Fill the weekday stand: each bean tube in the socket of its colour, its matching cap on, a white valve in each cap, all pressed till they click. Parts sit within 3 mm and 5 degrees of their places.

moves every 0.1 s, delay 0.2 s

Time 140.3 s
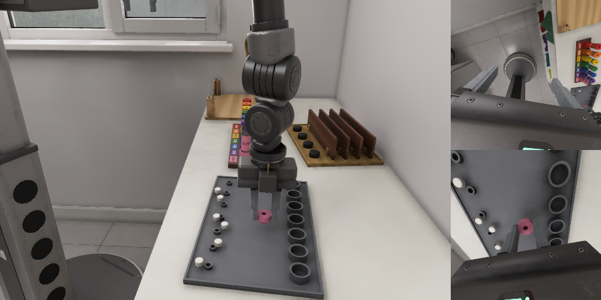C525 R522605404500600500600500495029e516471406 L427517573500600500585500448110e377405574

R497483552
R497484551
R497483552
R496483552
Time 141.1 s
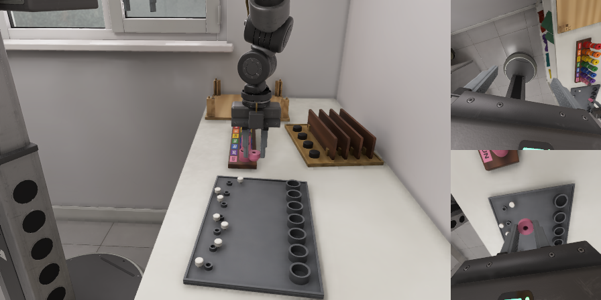C525 R519590447500600500600500495029e518471411 L427517573500600500586500448110e377405574

R497485552e511518527
R497487549e511517531
R497490547e510517533
R497501533e507515527
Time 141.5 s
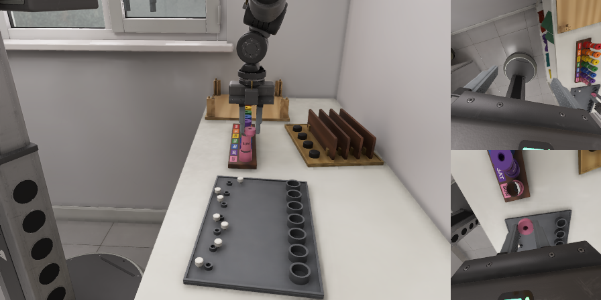C525 R517584469500600500600500495029e522479421 L427517573500600500585500448110e377406574

R498510520e504513519
R500511508
R500508501
hold
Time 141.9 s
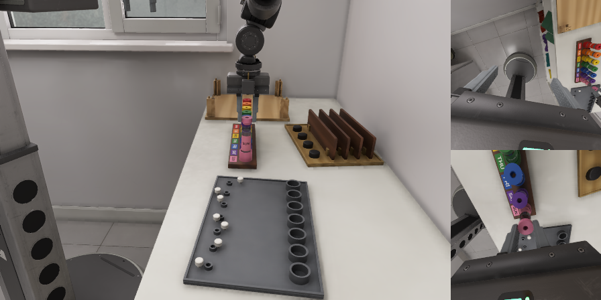C525 R517585481500600500600500495029e524484430 L427517573500600500586500448110e377406574

hold
hold
hold
R499502500
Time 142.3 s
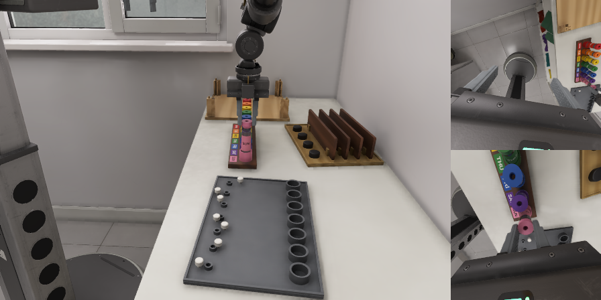C525 R517586481500600500600500495029e524485430 L427517573500600500586500448110e377406574

R499504499
R499506499
R500506500
R500507500
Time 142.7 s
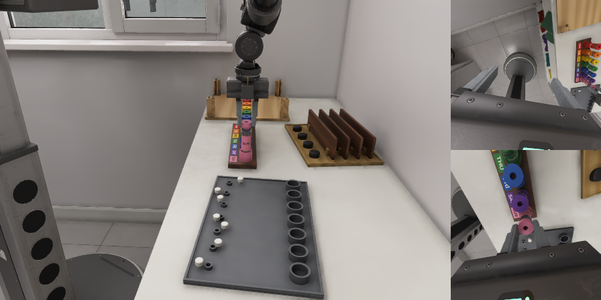C525 R516587481500600500600500495029e524485430 L427517573500600500586500448110e377406574

R500507500
R500507500
R500507500
R500510500
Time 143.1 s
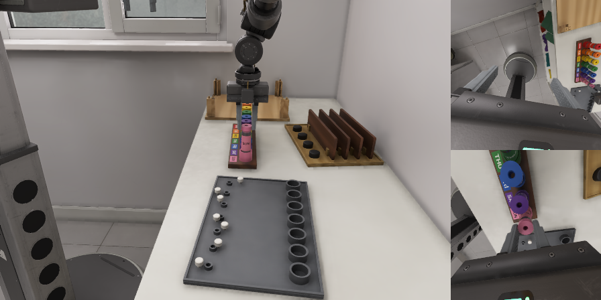C525 R516590481500600500600500495029e524487431 L427517573500600500586500448110e377406574

R500512500
R500515500
R500517499
hold
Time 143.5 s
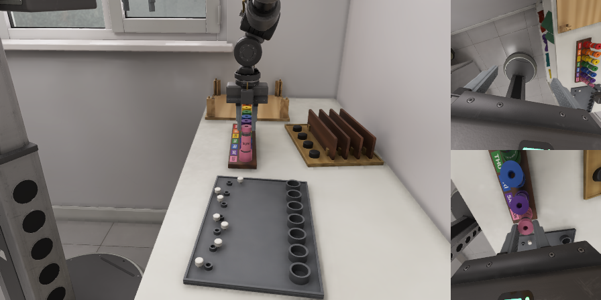C525 R516591481501600500600499494029e524487431 L426517573500600500586500448110e377406574

hold
hold
hold
R500506499
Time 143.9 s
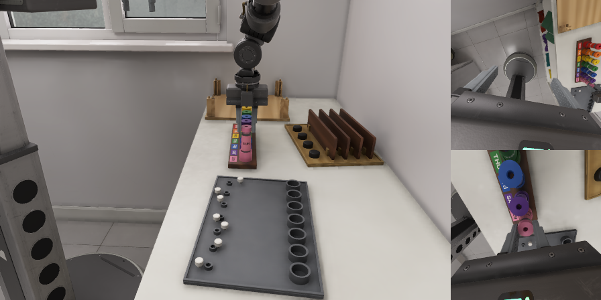C525 R516592481501600500600499494028e524488431 L426517573500600500585500448110e377406574

R500501499499500501516
R500500499
R500500500500500500500
R499499500
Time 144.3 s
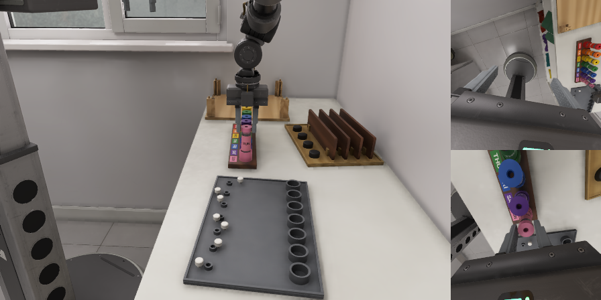C525 R517592481500600500600500494044e524488431 L427517573500600500586500448110e376406574

R498497500
R499492500
R500486499
R499480494
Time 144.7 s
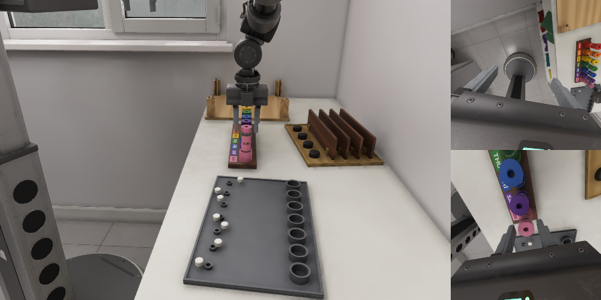C525 R516590481500600500600500494044e524487431 L427517573500600500586500448110e376406574

R496478486500500500487
R490487471
R485500458
R483511453
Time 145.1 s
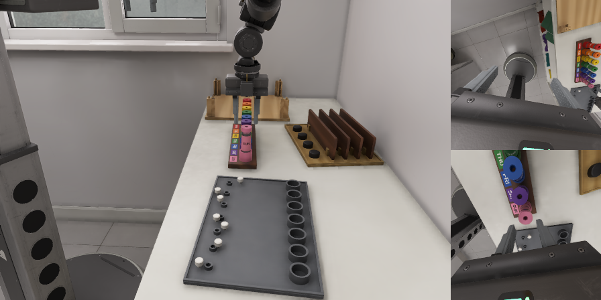C525 R515583475500600500600500494031e523481424 L427517573500600500586500448110e377406574

R484518453
R485523455
R485526456
R485526457
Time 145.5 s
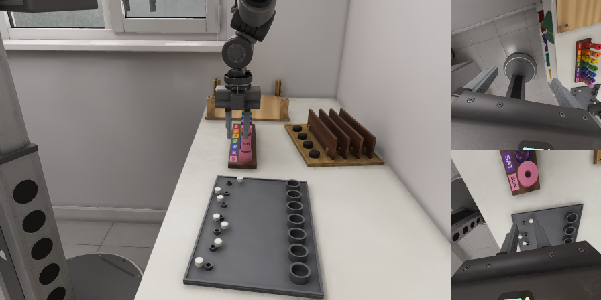C525 R508590455500600500600500494031e519475413 L427517573500600500586500448110e377406574

R485526456
R485526457
R487526461
R490523470
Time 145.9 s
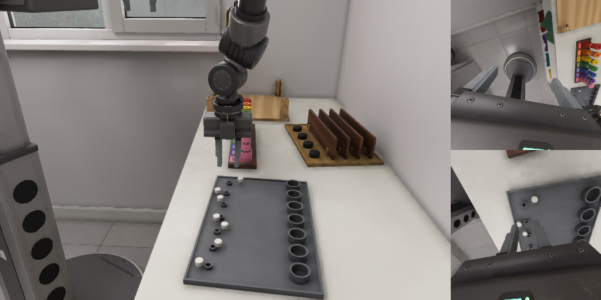C525 R502601437500600500600500495031e517476410 L427517573500600500586500448110e377406574

R493519480
R496514490
R498508497
hold
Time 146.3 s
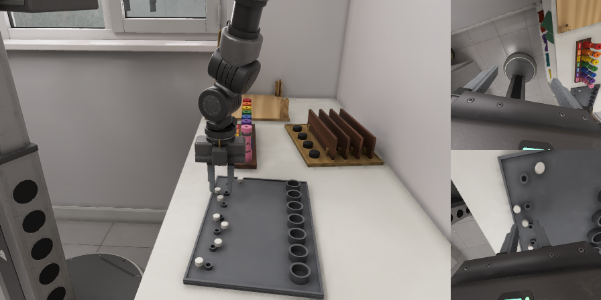C525 R499609427500600500600500495031e516481410 L427517573500600500586500448110e377406574

R499501500
R500500500
hold
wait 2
R500502500
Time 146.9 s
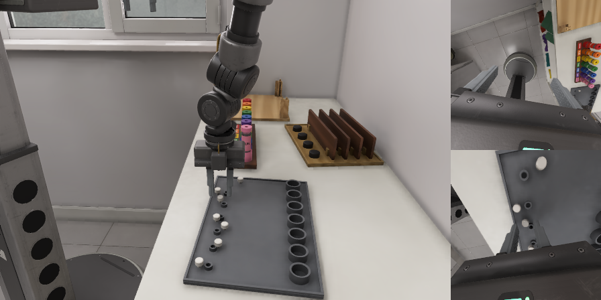C525 R499610427500600500600500494031e516482410 L427517573500600500586500448110e377406574

R500505500
R499507500
R500507500
R500505500
hold
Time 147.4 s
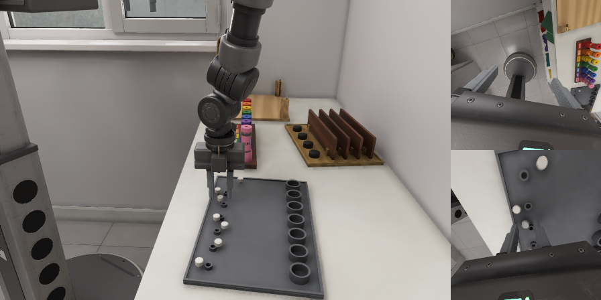C525 R499613427500600500600500494031e516484411 L427517573500600500586500448110e377406574

hold
R500500500500500500469
hold
hold
hold
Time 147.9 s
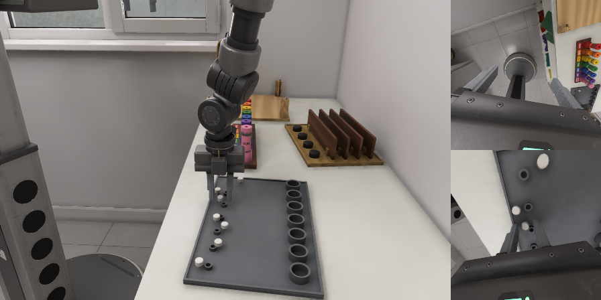C525 R499614427500600500600500494031e516485411 L427517573500600500586500448110e377406574

hold
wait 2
R499495500
R500487501
R501476506
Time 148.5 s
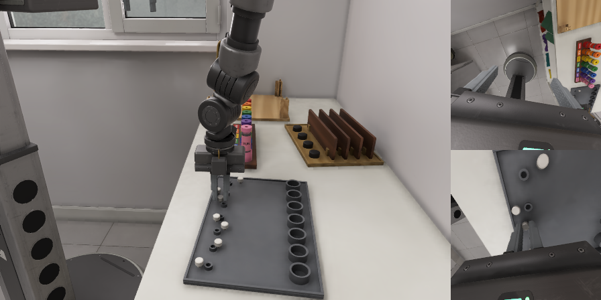C525 R499613427500600500600500494014e516484411 L427517573500600500586500448110e377406574

R502467513
R504465527
R507469541
R509473549
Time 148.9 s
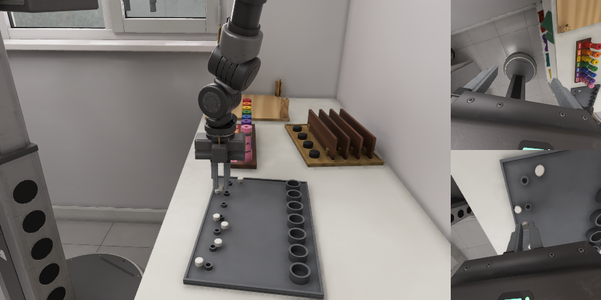C525 R499603431500600500600500494014e517475408 L427517573500600500586500448110e377406574

R510475550
R509476550
R509476551
R509477551e510514526
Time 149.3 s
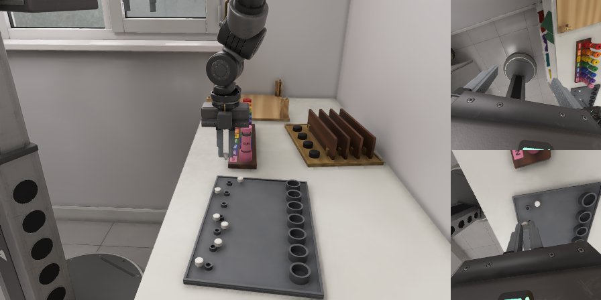C525 R503591451500600500600500494014e519475412 L427517573500600500586500448110e377406574

R509480552e512515533
R510486553
R510492554
R510496555
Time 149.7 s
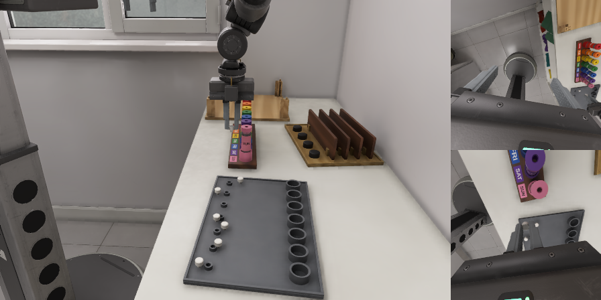C525 R507582472500600501600500494014e523481425 L427517573500600500586500448110e377406574

R509498555
R509499556
R509499556e504507553
R510499556e504496556
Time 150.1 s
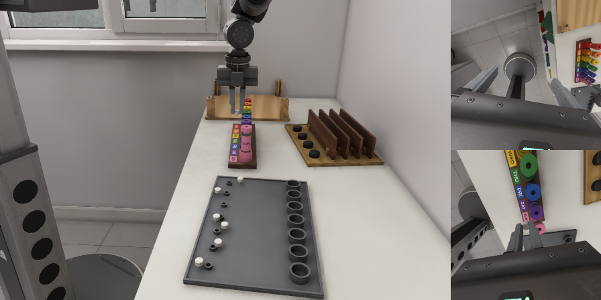C525 R511580495500600500600500494014e526489444 L427517573500600500586500448110e377406574

R511499556e501494555
R510499556e497495555
R510499555e494495553
R510499554
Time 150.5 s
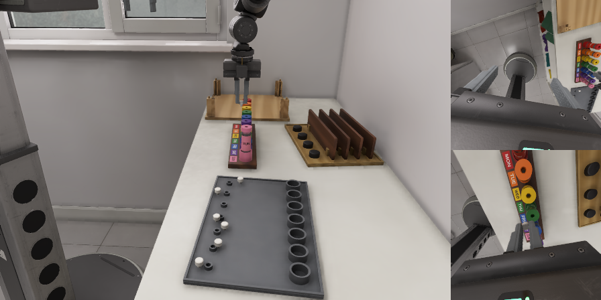C525 R515580519500600500600500494014e526488468 L427517573500600500586500448110e377406574

R509499552
R507503544
R505507531
R503508517
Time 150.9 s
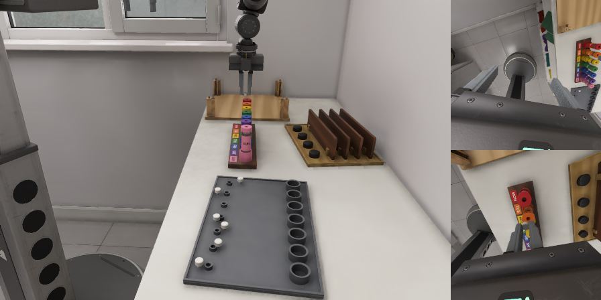C525 R519580541500600500600500494014e521488488 L427517573500600500586500448110e377406574

R502506506
R501504500
hold
hold
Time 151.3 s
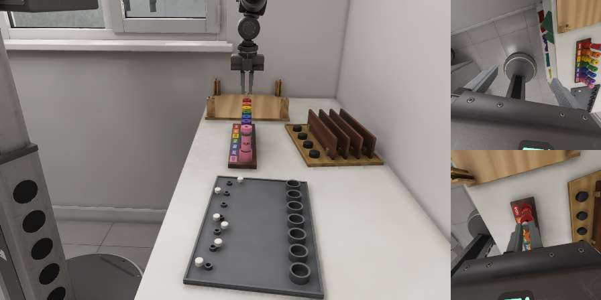C525 R520583548500600500600500494014e518490493 L427517573500600500586500448110e377406574

hold
R500501500
R500503499
R500505498
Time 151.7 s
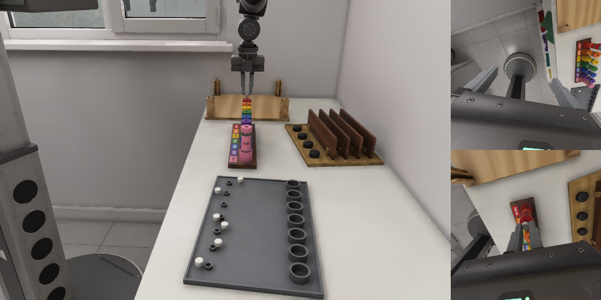C525 R520583548500600500600500494014e518490493 L427517573500600500586500448110e377406574

R500506499
R500506500
R500506501
R500507500
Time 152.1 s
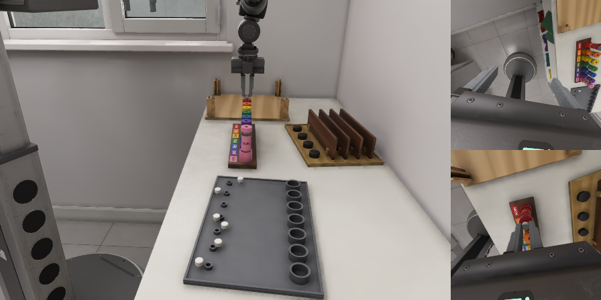C525 R520585547500600500600500495014e518491493 L427517573500600500586500448110e377406574

R500507500
hold
hold
hold
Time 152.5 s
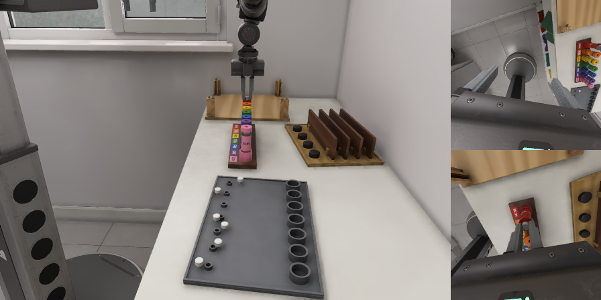C525 R520587548500600500600500494014e517492493 L427517573500600500586500448110e377406574

hold
R500503499
R500501499499499500515
R500500499
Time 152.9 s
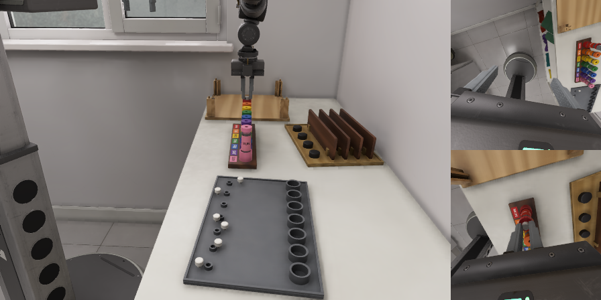C525 R520587548500600500600500494014e518492493 L427517573500600500586500448110e377406574

hold
hold
hold
R499495500
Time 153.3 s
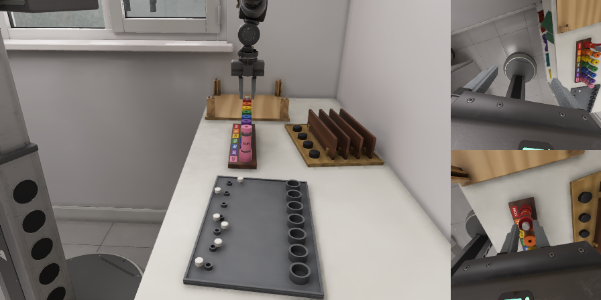C525 R520587547500600499600500495029e517492493 L427517573500600500585500448110e377406574

R500492500
R500492500
R500494500
R500496500
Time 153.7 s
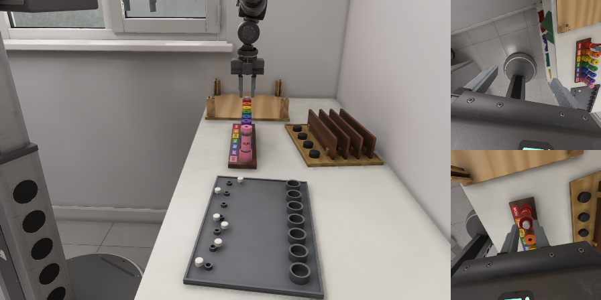C525 R520585547500600500600500495029e518491493 L427517573500600500586500448110e377406574

hold
hold
R499500500500500500471
hold
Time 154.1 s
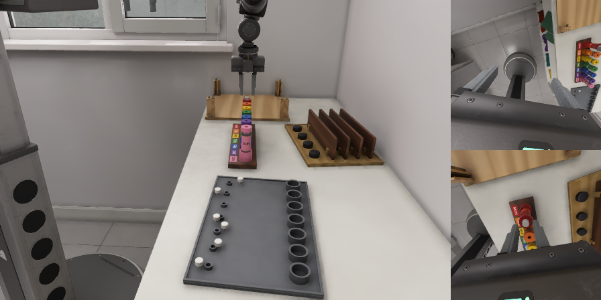C525 R520584547500600500600500495029e518490493 L427517573500600500586500448110e377406574

hold
hold
R500500500
R500503500
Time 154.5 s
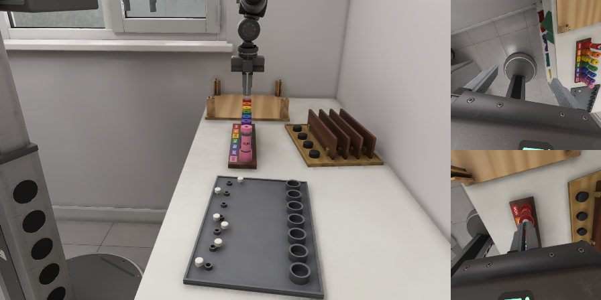C525 R520584547500600500600500495000e518490493 L427517573500600500586500448110e377406574

R500506500
R500508500
R500508500
R500509499
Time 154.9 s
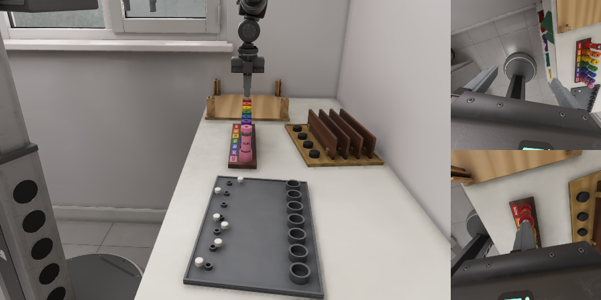C525 R520585547500600500600500495000e518491493 L427517573500600500586500448110e377406574

R500512499
R501515499500500501500
R501518499
R501519498
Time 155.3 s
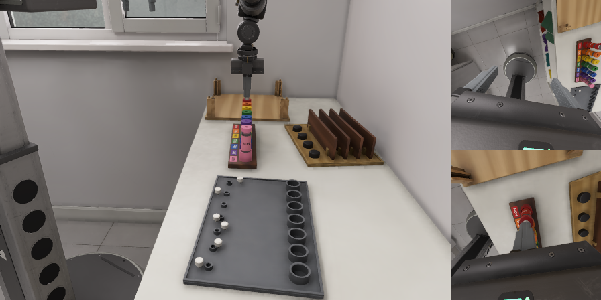C525 R520585548501600500600499495000e517492493 L426517573500600500586500448110e377406574

R500520498
hold
hold
hold
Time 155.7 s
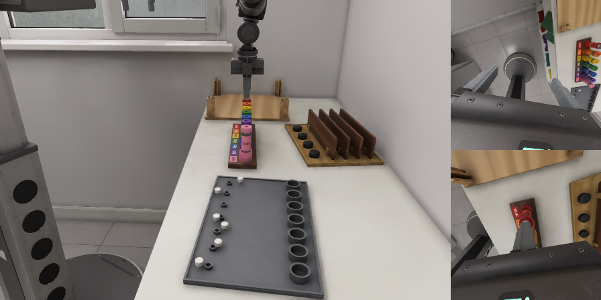C525 R520586548501600501600499495000e517492493 L426516572500600500585500448110e377406574

R501514498
R501508498
R501504498
R501500499
R500493498
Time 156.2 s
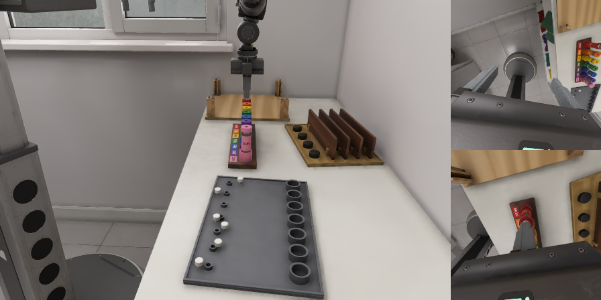C525 R520586548500600500600500495000e518492493 L427517573500600500586500448110e377406574

R499485495
R498483481e511488481
R496487464500500500531e515490466
R495495450e516494453
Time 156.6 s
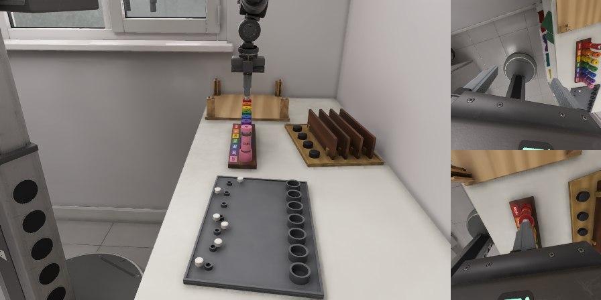C525 R520582546500600500600500495000e520489489 L427517573500600500586500448110e376406574

R495500445e514497448
R495503443e510499448
R495503443e507497447
R494504444e504496449
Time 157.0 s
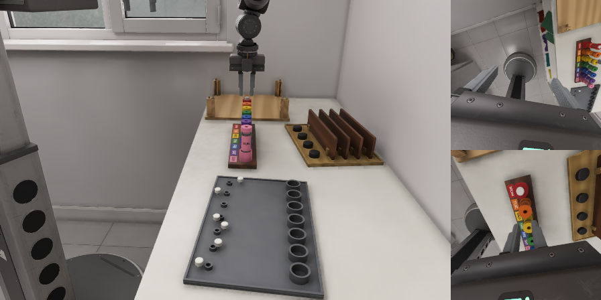C525 R518580526500600500600500495031e526487468 L427517573500600500585500448110e377406574

R494504444e502493449
R494503444
R495503443
R495504443
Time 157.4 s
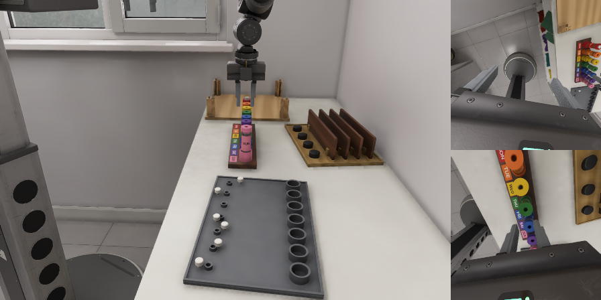C525 R516581502500600500600500495031e527484447 L427517573500600500586500448110e377406574

R494504443500501500500
R494506444
R494510446
R495522450
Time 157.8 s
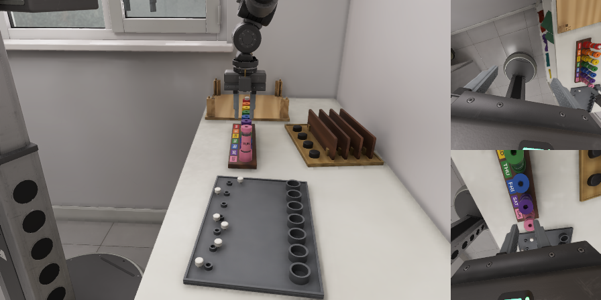C525 R514583478500600500600500494031e524479426 L427517573500600500585500448110e377406574

R496533458
R497542465
R498544470
R498539478
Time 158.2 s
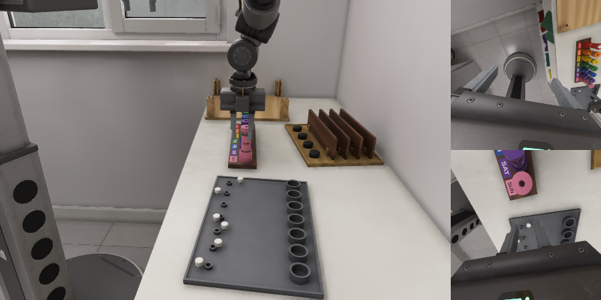C525 R512594459500600500600500494031e521479418 L427517573500600500586500448110e377406574

R498530485
R499519492
R499510498
R500504501
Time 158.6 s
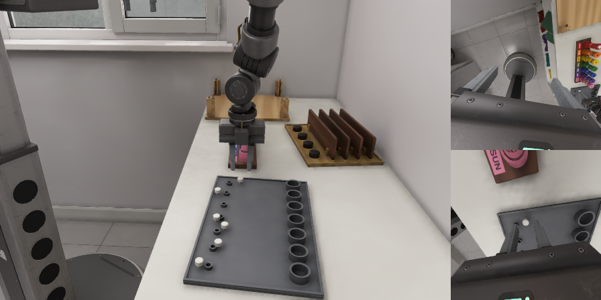C525 R512609450500600500600500494031e520485419 L427517573500600500586500448110e377406574

hold
hold
R499499500
R499500500
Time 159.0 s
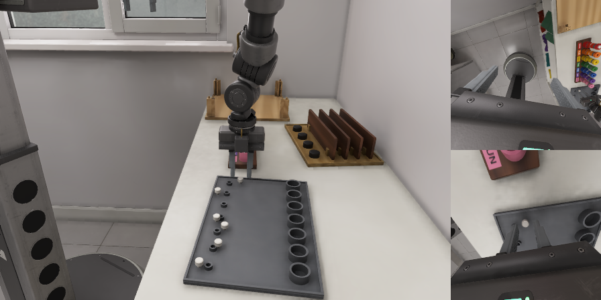C525 R512610450500600500600500494031e520486420 L427517573500600500586500448110e377406574

R500502500
R500505500e502502506
R500507500
R500507501
hold
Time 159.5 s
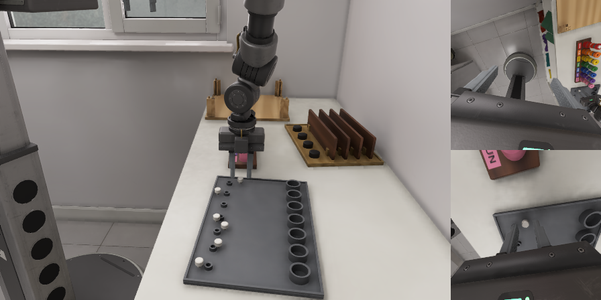C525 R512612450500600500600500494031e521487422 L427517573500600500585500448110e377406574

R500502500
hold
R499500500500500500469
hold
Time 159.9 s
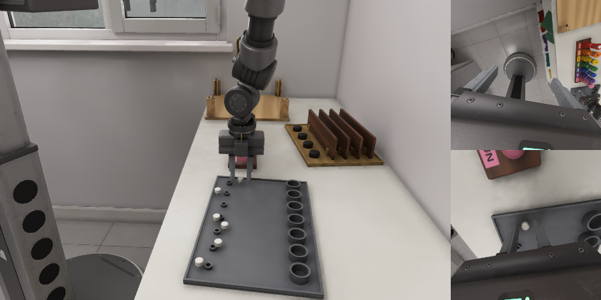C525 R512614450500600500600500494031e521488422 L427517573500600500586500448110e377406574

hold
hold
hold
hold
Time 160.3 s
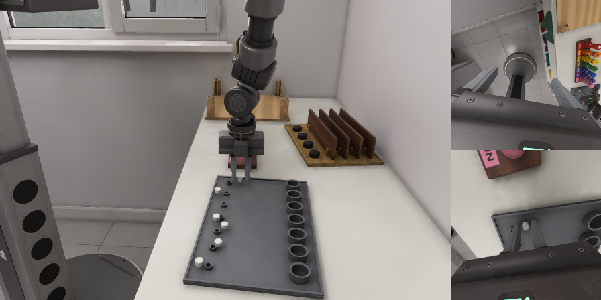C525 R512614450500600500600500494015e521488422 L427517573500600500586500448110e377406574

R500497501
R500491501
R501480504
R501466511
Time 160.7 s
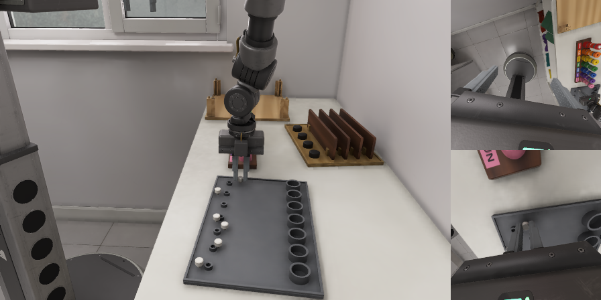C525 R512612450500600500600500494014e521487422 L427517573500600500586500448110e377406574

R501456520
R502452527
R503454533
R504457538
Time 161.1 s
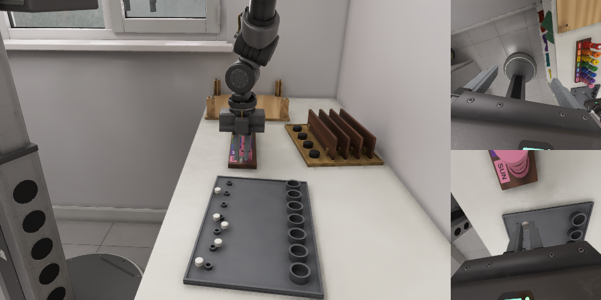C525 R512595457500600500600500494014e521478418 L427517573500600500586500448110e377406574

R505466545
R505480551
R506490558
R506496559e512513552
